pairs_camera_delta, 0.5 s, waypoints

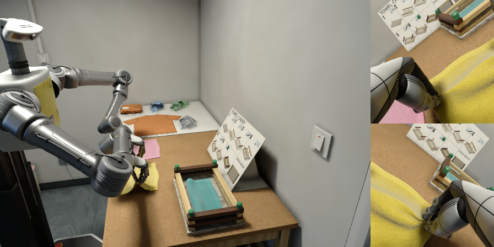R -213 263 1210, 3 92 39, 98 -10 16, 0, tips 16 36 135, 28 51 135, 7 55 136, -11 51 132. L -258 186 1390, 3 92 39, -98 10 -17, 0, tips 17 -39 135, 18 -55 136, 7 -55 136, -11 -52 131. Base. Camera 771, -2 -92 -39

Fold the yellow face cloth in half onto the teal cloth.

R: position x=+3 y=-35 z=-14 rotation rx=+0.0 ry=-0.5 rz=-0.1 grip=-1 thumb thumb_x=+3 thumb_y=+25 thumb_z=-9 index index_x=-6 index_y=-10 index_z=-5 middle middle_x=-1 middle_y=-9 middle_z=-5 ring ring_x=+0 ring_y=+0 ring_z=+0 | L: position x=+4 y=-35 z=-14 rotation rx=+0.0 ry=-0.1 rz=+0.0 grip=-1 thumb thumb_x=+3 thumb_y=-26 thumb_z=-10 index index_x=+3 index_y=+17 index_z=-6 middle middle_x=-1 middle_y=+8 middle_z=-5 ring ring_x=+0 ring_y=-1 ring_z=+0 | base forward=+0 left=+0 turn_left=+0.0
